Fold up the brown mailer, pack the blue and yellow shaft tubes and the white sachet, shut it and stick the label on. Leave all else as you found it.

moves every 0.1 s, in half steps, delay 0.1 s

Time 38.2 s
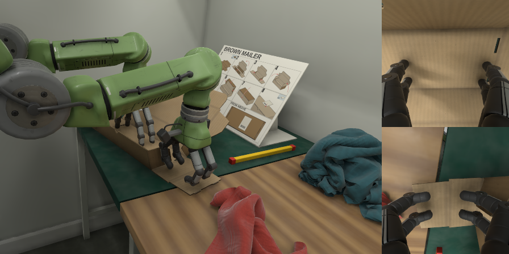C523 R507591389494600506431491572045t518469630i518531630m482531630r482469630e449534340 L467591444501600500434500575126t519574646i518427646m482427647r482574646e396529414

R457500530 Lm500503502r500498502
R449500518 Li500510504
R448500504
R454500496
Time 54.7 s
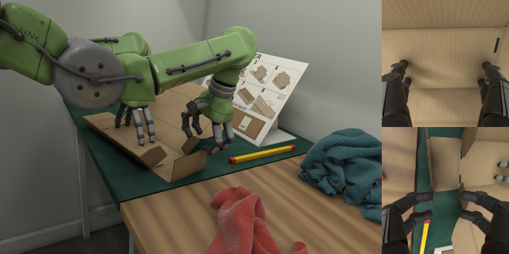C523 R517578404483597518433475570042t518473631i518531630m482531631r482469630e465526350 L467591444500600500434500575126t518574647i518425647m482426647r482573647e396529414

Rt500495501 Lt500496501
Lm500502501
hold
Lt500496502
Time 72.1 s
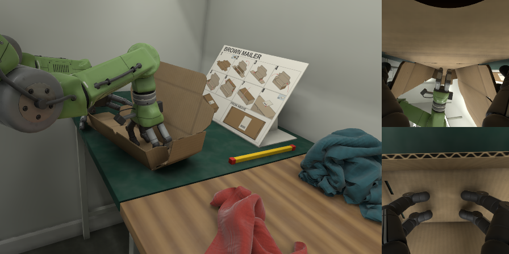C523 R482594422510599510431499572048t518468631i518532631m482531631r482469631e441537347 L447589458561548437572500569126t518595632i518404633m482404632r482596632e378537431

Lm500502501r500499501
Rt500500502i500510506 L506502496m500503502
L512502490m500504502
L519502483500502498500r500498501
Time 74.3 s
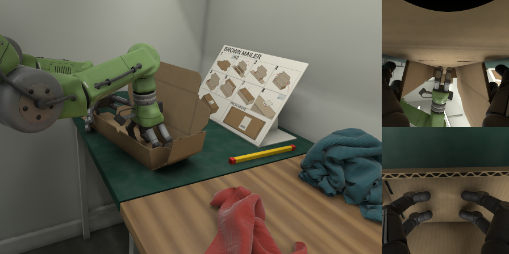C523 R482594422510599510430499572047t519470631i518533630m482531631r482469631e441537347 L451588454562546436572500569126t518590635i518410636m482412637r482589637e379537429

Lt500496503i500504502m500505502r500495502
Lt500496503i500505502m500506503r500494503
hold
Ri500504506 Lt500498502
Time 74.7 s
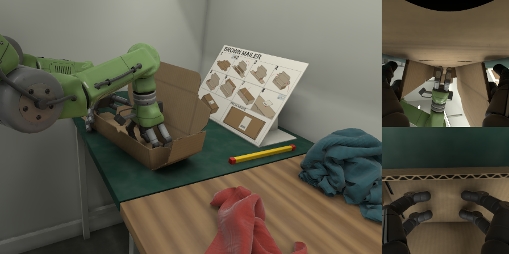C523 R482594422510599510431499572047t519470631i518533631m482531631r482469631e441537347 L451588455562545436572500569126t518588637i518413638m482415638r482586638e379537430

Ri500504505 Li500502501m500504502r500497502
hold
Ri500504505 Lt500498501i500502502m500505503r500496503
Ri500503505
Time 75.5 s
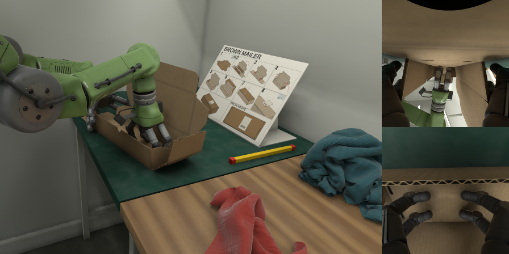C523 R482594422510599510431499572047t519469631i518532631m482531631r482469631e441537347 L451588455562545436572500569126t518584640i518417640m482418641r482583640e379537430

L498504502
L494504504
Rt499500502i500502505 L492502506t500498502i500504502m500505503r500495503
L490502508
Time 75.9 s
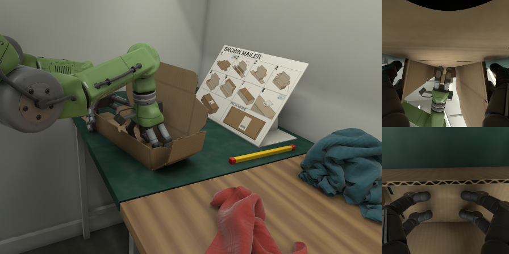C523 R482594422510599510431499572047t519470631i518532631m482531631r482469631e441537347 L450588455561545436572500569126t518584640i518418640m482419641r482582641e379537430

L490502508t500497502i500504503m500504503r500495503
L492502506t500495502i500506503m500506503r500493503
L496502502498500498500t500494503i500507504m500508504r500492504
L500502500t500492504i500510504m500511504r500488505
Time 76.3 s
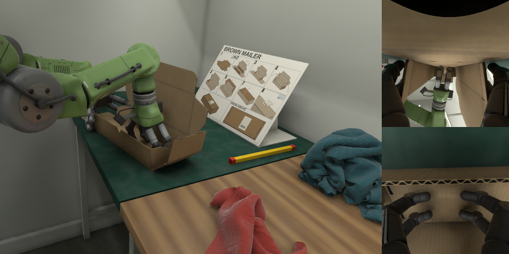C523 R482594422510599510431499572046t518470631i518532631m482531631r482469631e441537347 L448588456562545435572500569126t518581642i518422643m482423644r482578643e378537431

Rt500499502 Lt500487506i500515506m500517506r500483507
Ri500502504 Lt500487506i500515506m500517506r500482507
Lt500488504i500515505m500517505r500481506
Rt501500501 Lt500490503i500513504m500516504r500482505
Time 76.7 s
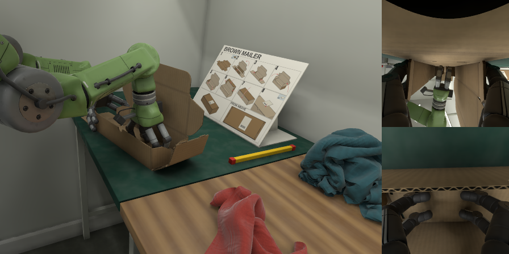C523 R482594422510599510431499572046t518469631i518531631m482531631r482469631e441537347 L448588457562544435572500569118t518569648i518435649m482434649r482569648e378537431

Lt500490502i500515503m500515502
R502500498500500500500t501500502 L502500498t500489502i500517503m500516502r500482503
R502500498 Lt500488503i500519504m500518503r500481504
Rt500500501 Lt500487503i500521503m500520503r500479504
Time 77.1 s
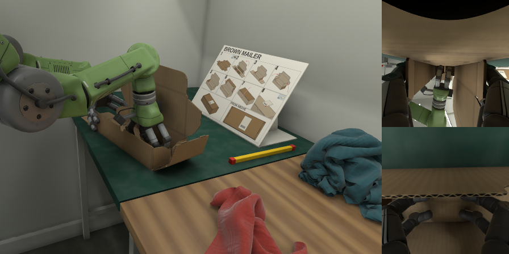C523 R482594422509599510431499572045t519469631i518531631m482531631r482469631e441537348 L448588457562544435572500569115t518567649i518436650m482437649r482566649e378537431

Rt500500499 Lt500487503i500523504m500522503r500479504
Rt499500498i500503502 Lt500486503i500525503m500524503r500477504
R500514492t499501499i500500501m500497499r500503499 L502502496t500484503i500527503m500526503r500475504
R501526486t500503499i500495499m500493498r500507498 L502504492t500483503i500528503m500527503r500473504
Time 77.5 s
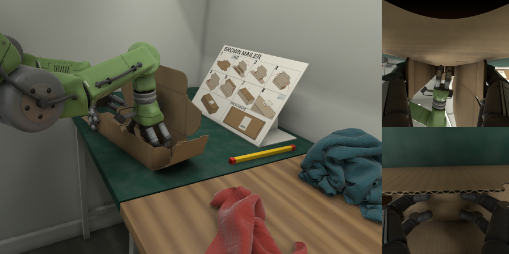C523 R482594422510599510431499572046t519469631i518531632m482531631r482469631e441537347 L448588457562544435572500569115t518566649i518435650m482437649r482565649e378537431

R501532482498500498500t500505498i500492496m500492497r500508497 L502504490
R501530482t500499500i500499500m500502500r500498501 Lt500484503i500526503m500525503r500475504
Ri500501502 Lt500485503i500524503m500523503r500476504
R499524486t500495504i500505504m500506502r500494502 Li500523503m500522503r500477504
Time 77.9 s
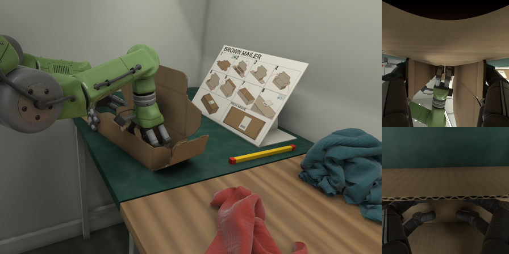C523 R482595422511599510430500572038t518473627i518527627m482525629r482475629e441537347 L448588457562544435572500569115t518567649i518436650m482437649r482566649e378537431

Ri500505505 Lt500486503i500522503m500521503r500478504
R499504484t500494505i500506505 Li500521503m500520503r500479504
R497468482t500493505i500507506 Lt500487503
R499432484t500494504i500507505
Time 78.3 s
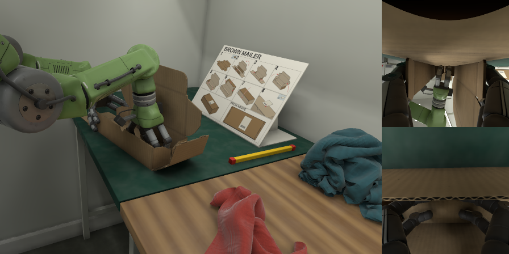C523 R482595421510599509431500572041t518471629i518528628m482531631r482470630e441537347 L448588457562544435572500569115t518567649i518436650m482437649r482566649e378537431

R500408492t500499500i500501501
R498404492500502500500t500502498i500498498 L504504490
R498406492t500503498 L508504486
R511414480 L513504480
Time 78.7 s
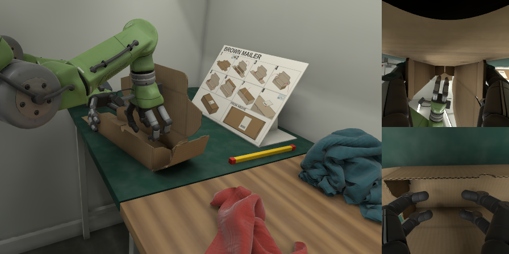C523 R482578419511599510431500572050t518467632i518533632m482531631r482469630e440534346 L448588457562544435572500569115t518567649i518436650m482437649r482566649e378537431

R531428459498500504500 L515504479
R552444440496500506500 L511504482
R569462426494500506500 L506504490
R577474419494500506500
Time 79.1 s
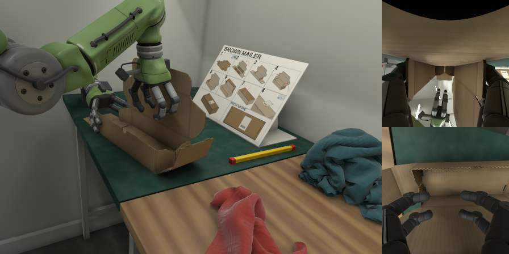C523 R487563412509599509431500572047t518469631i518531631m482531631r482469630e442529346 L451588454562544435572500569115t518567649i518436650m482437649r482566649e378537429

R577478415494500506500
R560482434494500504500
R529490465
hold
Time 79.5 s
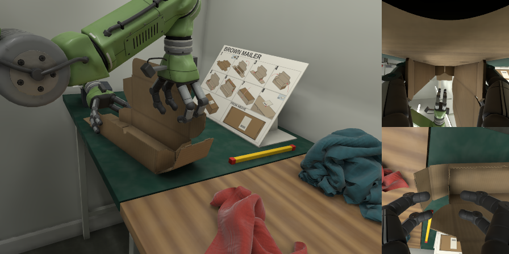C523 R502558396506600506431500572047t518469631i518531631m482531631r482469630e447524343 L451588454562544435572500569115t518567649i518436650m482437649r482566649e378537429

hold
hold
R502500498
R506500494502500502500t500501500i500497500m500497500r500503500 Lt501490502i500516503m500516502r500485503
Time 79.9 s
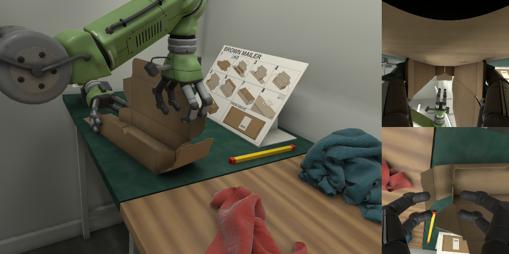C523 R502558395506600505431500572047t518469631i518531631m482531631r482469630e447523343 L451588454562544435572500569115t518567649i518436650m482437649r482566649e378537429

R531502471510500512500t500503500i500495500m500495500r500505500 Lt500497501i500505501m500505501r500495501
R558502448517500523500t500503500i500495500e538476487 Lt500501500i500499500m500499500r500501500e502502500
R574504435519500529500i500499500m500499500r500501500e557468484 Lt500501500i500499500r500501500
R574508433519500529500t500504499i500496499m500496499r500503499e565472486 Lt500502500i500498500m500499501r500502500
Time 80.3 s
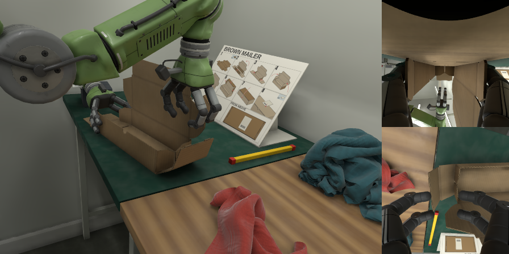C523 R508558390497599511431490572041t518471631i518528631m482527631r482473630e451522341 L451588454562544435572500569117t518568649i518435649m482436649r482567649e378538429

R566524438519500527500t500502500i500499500m500499500r500501500e565488484 Lt500502500m500499500r500502499
R554544448517500521500t500501499i500496499m500496499r500504499e557500484 Lt500504500i500497499m500498500r500503499
R533568465512500512500t500500501i500501500m500501500r500499500 Li500497498
R513582484506500506500i500501500 Li500496498m500499500
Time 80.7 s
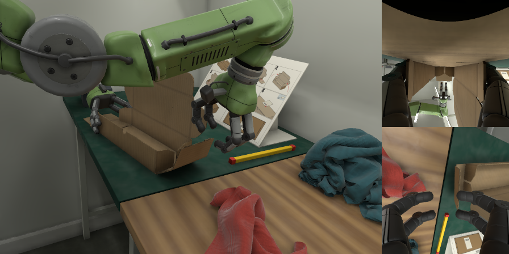C523 R522563378477594524436467569036t518474630i518525630m482525630r482475630e465518338 L451588454562545435572500569122t518571649i518433649m482432649r482571647e378538429

R490574508r500498501
R475554525502500498500
R463530539502500498500 Li500500501
R456510542 Li500501500m500502500
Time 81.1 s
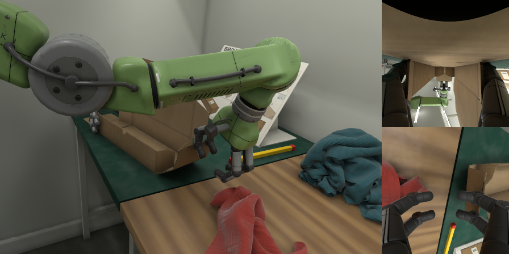C523 R522578379474592527437462567036t518474631i518526630m482526630r482474630e465524338 L451588454562545435572500569126t518573649i518429647m482430648r482573647e378538429

R454498544 Lm500502501r500498501
R456494542502500500500 Lt500500499i500501500
R456494542502500502500 Lm500502501r500497501
R458496543i500500501 Lm500503501
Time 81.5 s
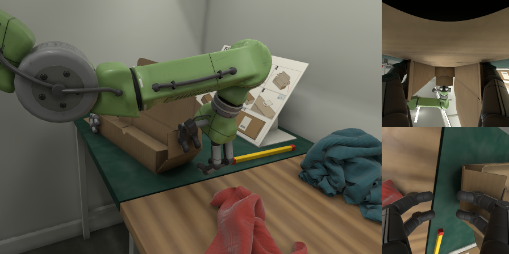C523 R513579388474592528436462567036t518474631i518526630m482526630r482474631e459527339 L451588454562545435572500569126t518573648i518430648m482429648r482573647e378538429

R465500537502500502500 Lt500499500m500504501r500496501
R469504531504500502500
R471506527 Lr500496501
R473506525502500502500 Lt500500501m500503501r500496502
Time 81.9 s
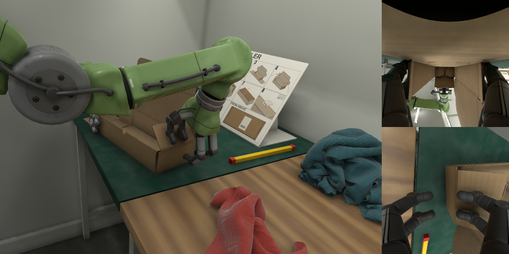C523 R505579396473592529437460567036t518474631i518526631m482526630r482474631e456529341 L451588454562545435572500569126t518573648i518430648m482431648r482572647e378538429

R475506523502500502500
R477506523502500502500m500501501 Lm500503501
R475508521502500502500i500505503m500502502 Lt500499500
R477508519502502500500i500505503m500502502
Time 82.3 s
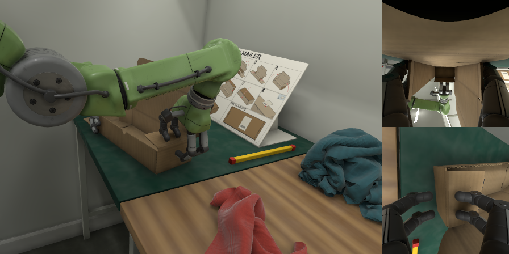C523 R501580401471591530438458566033t518474631i518523629m482525629r482474631e454530341 L451588454562545435572500569126t518573649i518430648m482431648r482573647e378538429

R486510511500504488500i500505503 Lm500504501
R494512506497506476500 Lr500495501
R498514500497506470500i500502501
R498514500497506468500t500500499m500500499
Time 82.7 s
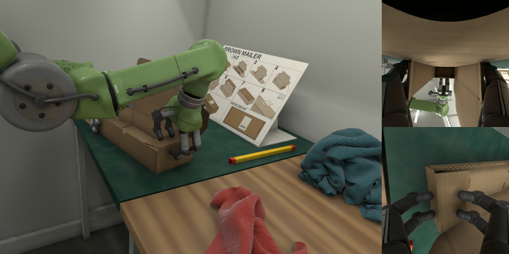C523 R498582404479593530436464568038t518474631i518528631m482527631r482474631e449533340 L451588454562545435572500569126t518572648i518430648m482432648r482572647e378538429

R498514500499508468500 Lr500496501
R498514498503508466500i500499500 Lm500502502r500497502
R500514498503506466500i500498500
R500512498503504470500i500497499
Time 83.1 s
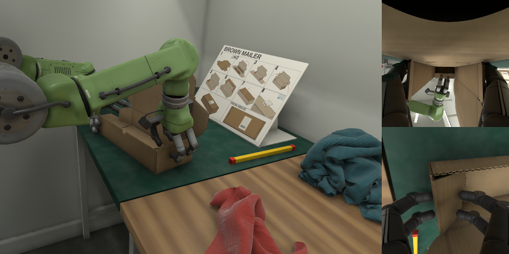C523 R498585404503595530433479571039t518474630i518529632m482526630r482474631e440536335 L451588454562545435572500569126t518572648i518430648m482431648r482571647e378538429

R500508498503502482500
R500504498t500501501i500497499 Lm500504501
R500502498502500498500 L500502496m500504501
hold
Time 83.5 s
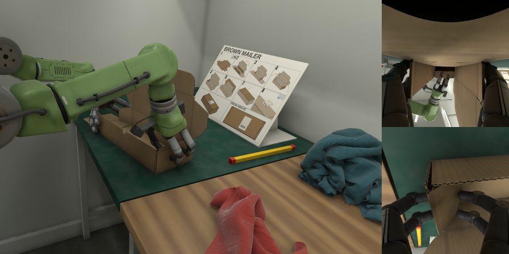C523 R499586404517593531432488572038t518473630i518527631m482526630r482474631e434538331 L451588454562545435572500569126t518572648i518430648m482431649r482571648e378538429

hold
hold
R500502498498500498500i500499500m500497500r500503500 Lt500501500i500499500m500502500r500497501
R502502496496500496500t500500499m500495500r500505500 Lt501505497i500492497m500496497r500503498
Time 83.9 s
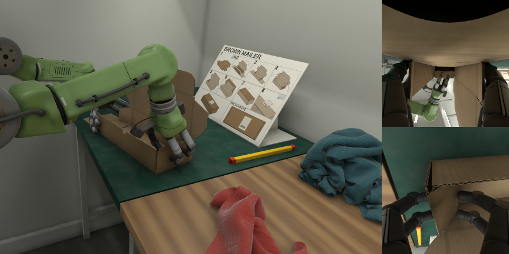C523 R499586404517593532432488572037t518474631i518526631m482526630r482474631e434538330 L451588454562545435572500569126t518572648i518430648m482431649r482571648e378538429

R504502494496500496500r500505500 Lt501506497i500489495m500492496r500506497
R504502494496500496500t500499500m500495500r500500499 Lt501506496i500489494m500490495r500508496
R504502494496500496500i500499500m500495500r500498500 Lt500504497i500495497m500490495r500508496
R504502494496500496500m500495500 L500500496498500498500t500503497i500501500m500494497r500504498
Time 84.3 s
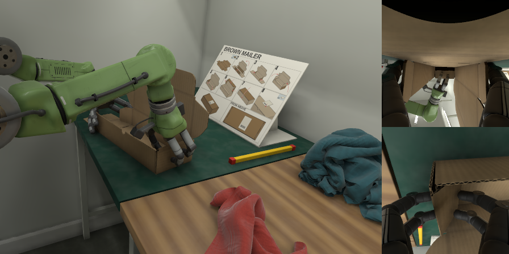C523 R500587404520594529432492573038t518474630i518527631m482521630r482477630e434538330 L451588454562545435572500569126t518578645i518420643m482424645r482577645e378538429

R504502492496500496500m500495500 Lt500500499m500498499r500502499
R504502492494500496500t500504498i500495497m500496498r500505498 Lt500499500i500502501m500501501
R504502494494500494500t500505498i500494497m500494497r500506498 Lt500499501
R502502496492500492500t500505499i500494498r500506498 Lm500500501r500498501
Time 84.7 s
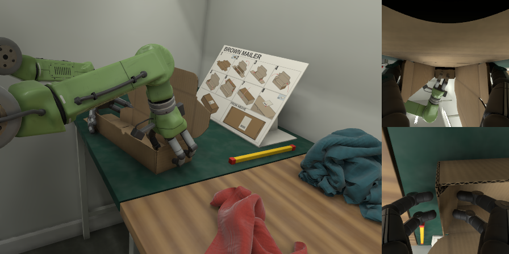C523 R501587403522594526432496573034t518475630i518525630m482519631r482477630e434538331 L451588454561545435572500569126t518579643i518421644m482420643r482580643e378538429

R500502496492502492500m500494498r500504499 Lt500497502i500502501m500502501r500496502
R500500498492500492500t500503500i500496499m500496499r500504499 Lt500493503i500507503m500508503r500491504
R500502498492500492500t500503499i500495499m500496499r500505499 Li500508503m500509503r500491503
R500502498492500492500t500503499m500495498r500506498 Lt500502499i500498500m500499500r500501500
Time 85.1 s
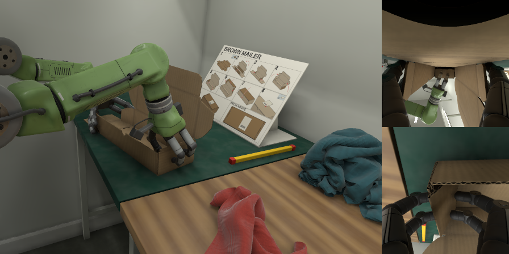C523 R501588402528594520432505573027t518479630i518522629m482515629r482480629e434538331 L451588454562545435572500569126t518575646i518425645m482424645r482576645e378538428

R500502498492500492500i500494498m500495498r500507498 Lt500505498r500505498
R500502498490500492500t500503499i500494498m500494497r500507497 Lt500506497m500494498r500507497
R500502498490500492500i500493498m500493497r500508497 Lt500502499i500498499r500504498
R500502498492500494500t500503498i500492497r500509496 Lm500498499r500501500
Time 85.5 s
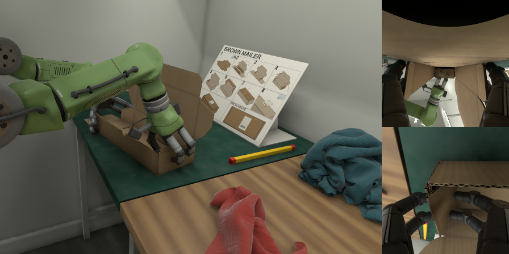C523 R501588402534593514433513573024t518481629i518521629m482514629r482481629e434538331 L451588454562545435572500569126t518579644i518422645m482421644r482579644e378538428

Ri500492497m500492497r500510496 Lm500500499r500499501
R500502498498498498500t500504498i500491496m500492496r500511495 Lm500501501
Rr500512494 Lm500501501
Rt500504498i500490496m500491495
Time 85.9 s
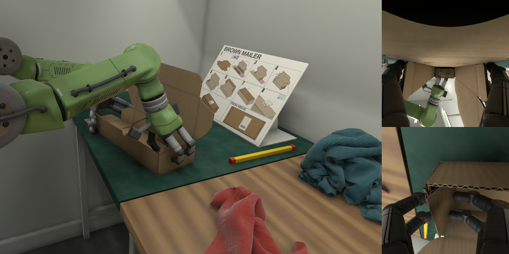C523 R502588402536593512433517572022t518482628i518520629m482513628r482481629e434538332 L451588454562545435572500569126t518579644i518422644m482420644r482579644e378538428

Rt500505498i500490495m500490495r500513494 Lm500502500r500499500
Ri500489495m500489494r500514494 Lm500502500
Rt500505498 Lr500499500
Rt500505498i500489495m500489494r500515493
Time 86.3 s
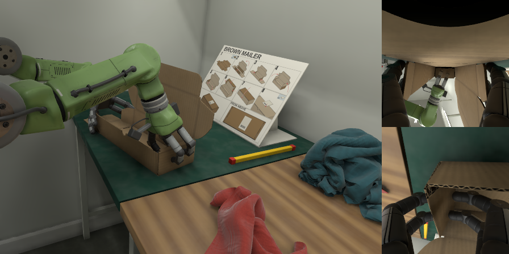C523 R502588402536593512433516572020t518483628i518518628m482512628r482482629e434538332 L451588454562545435572500569126t518579644i518422644m482422644r482578644e378538429

Rt500506497i500489494m500488493r500515492
Ri500488494r500516492 Lm500499500
R498500498500500500500t500504498i500492496m500492495r500511495
R498500498504500504500t500501500i500499499m500498499r500503499
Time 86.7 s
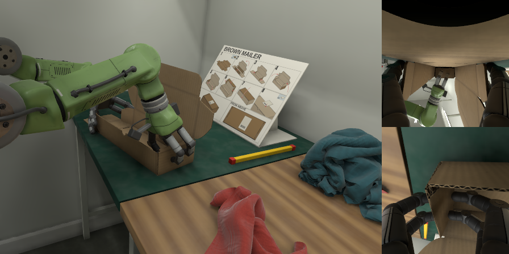C523 R502588402536593512433516572017t518483628i518517628m482512628r482482628e434538332 L451588454562545435572500569126t518579644i518422644m482421644r482578644e378538428

R498500498508500508500t500499500i500501500m500501500r500499500
R496500500512500510500t500498500i500502500m500502500r500498500 Lm500501501
R496498502512500510500t500497500i500503500m500502500r500497500
R496498504512500510500t500497500i500503500m500503500r500497500 Lm500502501
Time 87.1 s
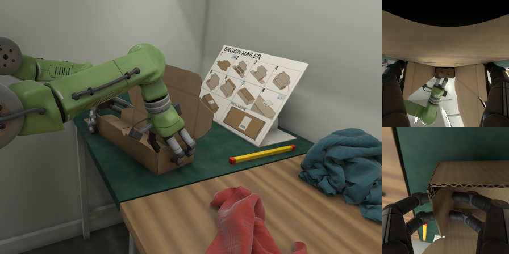C523 R501588402530594518432507573021t518481628i518518628m482513628r482481629e434538331 L451588454562545435572500569126t518579644i518422644m482420644r482578644e378538429

R498496504512500506500t500497500i500504500m500503500r500497500
R500490506514500497500
R504486508516500487500i500502501
R504482508519500481500
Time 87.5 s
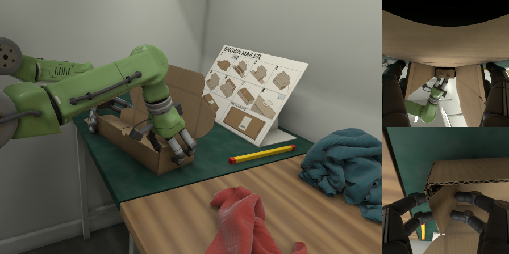C523 R501587403529592527432500573030t518477629i518523628m482516628r482477629e433538330 L451588454562545435572500569126t518579644i518422644m482422644r482579644e378538429

R504484506519500479500 Lr500500501
R502484504519500479500t500502499r500501500
R500486502517500479500i500499500 Lr500499501
R498486500517500477500t500503499
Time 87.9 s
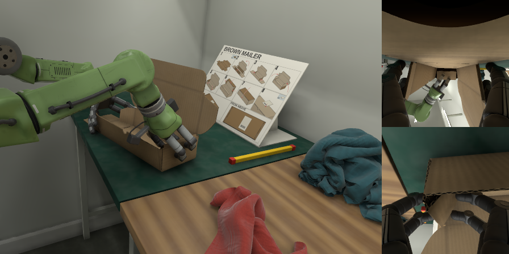C523 R502583405541583538432500573032t518476629i518524629m482516628r482477629e427539323 L451588454562545435572500569126t518579644i518422644m482422644r482581644e378538429

R496486498517498477500 Lr500497501
R496486498517498477500t500503499i500498500 Lr500497501
R496488498515500481500t500504498i500498499 Lr500496501
R498494500508500488500
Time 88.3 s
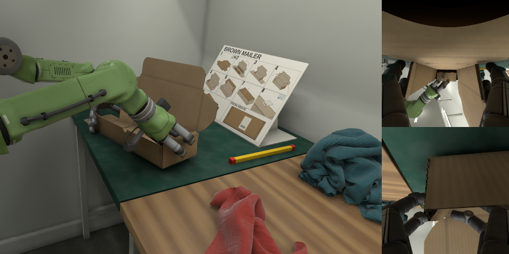C523 R502580405553570548431503573031t518477629i518523629m482516628r482477629e422540316 L451588454562545435572500569126t518579644i518422644m482422644r482580644e378538429

Ri500498499 Lm500501500
Rt500504498i500498499 Lr500497502
hold
Rt500501501i500502502m500499502r500502501
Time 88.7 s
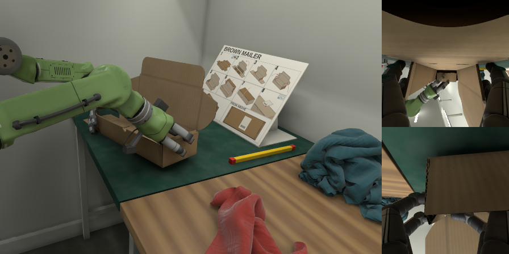C523 R502580405556567549432503573029t518478628i518523628m482516628r482477629e420540314 L451588454562545435572500569126t518579644i518422644m482422644r482579644e378538429

R500496500t500500502m500498502r500503501
R502496500m500497502
R504498498m500496501r500499501
R504500496m500495500
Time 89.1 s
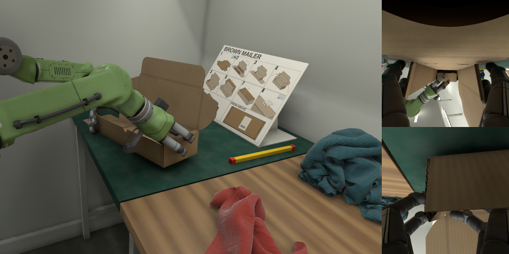C523 R503579405556567549432503573032t518477631i518525630m482515630r482479630e420540314 L451588454562545435572500569126t518579644i518422644m482422644r482579644e378538429

R502498494m500495500 Lm500500501
R500498494m500495500 Lr500498501
R502500494m500495500
Rm500495500 Lr500499500
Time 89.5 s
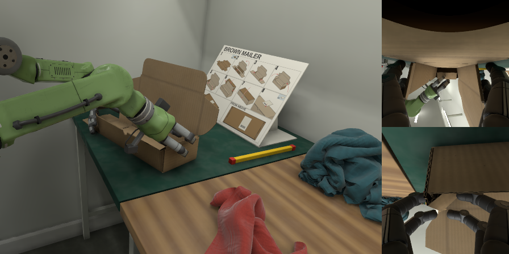C523 R503579405556567549432503573033t518477631i518525631m482509631r482477631e420540314 L451588454562545435572500569126t518579644i518422644m482420644r482578645e378538429

R502500496t500503499i500498499m500499499r500503499 Lm500502500
Rt500508497i500491496m500493495r500510496
Rt500509496i500488495m500492493r500512494
Rm500492495r500509496
